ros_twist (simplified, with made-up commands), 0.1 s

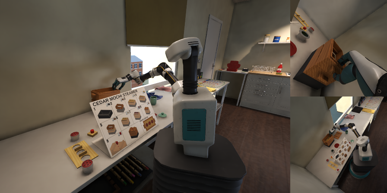R 610 -455 1054, 50 20 -85, 48 75 45, 28, tips 15 27 125, 21 68 128, 3 71 129, -10 41 66, -21 39 59. Base. Camera 115 604 1399, 20 -92 -34, -98 -22 1

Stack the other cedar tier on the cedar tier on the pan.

twist: {linear: {x: 0.006, y: 0.006, z: 0.001}, angular: {x: -0.11, y: 0.06, z: 0.00}}
gripper: {position: 0.013}
thumb: {thumb_x: 0.000, thumb_y: 0.000, thumb_z: 0.000}
index: {index_x: 0.000, index_y: 0.000, index_z: 0.000}
middle: {middle_x: 0.000, middle_y: 0.000, middle_z: 0.000}
ring: {ring_x: 0.000, ring_y: 0.000, ring_z: 0.000}
little: {little_x: 0.000, little_y: 0.000, little_z: 0.000}
cmd_vel: {linear: {x: 0.000, y: 0.000}, angular: {z: 0.00}}
